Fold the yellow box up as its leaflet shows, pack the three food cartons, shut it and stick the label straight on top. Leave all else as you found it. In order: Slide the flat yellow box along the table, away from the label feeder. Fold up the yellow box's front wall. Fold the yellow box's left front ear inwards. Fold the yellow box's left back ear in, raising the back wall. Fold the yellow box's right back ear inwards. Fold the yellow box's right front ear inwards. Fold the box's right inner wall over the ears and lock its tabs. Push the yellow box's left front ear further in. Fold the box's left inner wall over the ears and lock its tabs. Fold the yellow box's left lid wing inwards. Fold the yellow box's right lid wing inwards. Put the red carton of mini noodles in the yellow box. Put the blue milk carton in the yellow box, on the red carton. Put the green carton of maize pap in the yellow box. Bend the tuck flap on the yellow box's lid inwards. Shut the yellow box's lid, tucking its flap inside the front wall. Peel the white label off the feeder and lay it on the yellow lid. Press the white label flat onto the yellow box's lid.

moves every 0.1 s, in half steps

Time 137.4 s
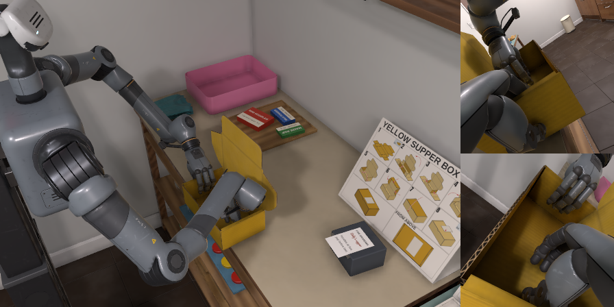C537 R486775518500600499456501590034t517522623i526573625m506572624r485573621e450713427 L458772556506597475448524582008t515463620i525439624m506438623r486437620e383674605

R500524496 Lt501501500i500498500m500497500r500497500
R499524497m500500501 L504500498t501507501i501493500m500493500r499493500
L506496499500500500500t502518502i501487500m500487501r499488500
Ri501509502m500501500 L506474499509496496500t502527503i502484501m500484502r499487501
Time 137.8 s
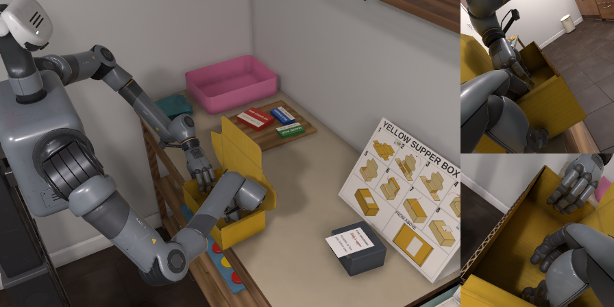C537 R486775518500600499456501590034t517522623i526573625m506571625r485573621e450713427 L458771555506597476448524582030t516474622i526429624m506428624r485428620e382673605

L503448499518492495500t501519502i501488501m500489501r499489501
Ri501509502 L501422498517488499500t500508501
L502412501511486505500m500498500
L501438513500482512500i500499500
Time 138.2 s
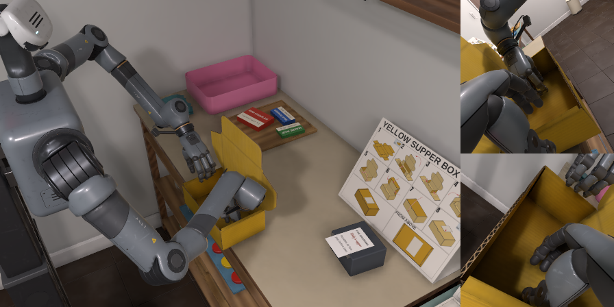C537 R486775519500600499456501590034t517522623i526572625m506572625r485573621e450713427 L457753555508599488440515579052t517488624i527420625m506419624r484420621e379658609

R499524494i501510501 L499474523489476517500
L497490531483472520500
L494488532481472519500
L492488531484472518500
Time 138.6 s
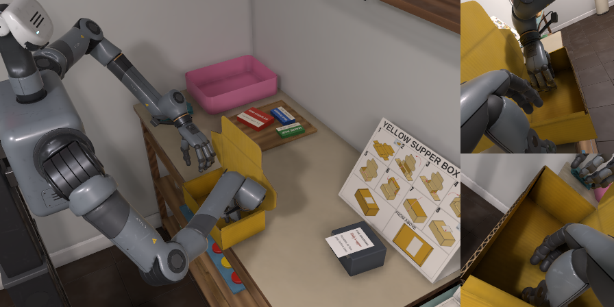C537 R486775518500600499456501590034t517522623i526572625m506572625r485573621e450713427 L455750561498597476423514562052t517487624i527420625m506419624r484419621e375652610

Ri501509501 L492490531484474518500
L494490532484474518500
L494490532484472518500
R499524497 L494490532484472518500
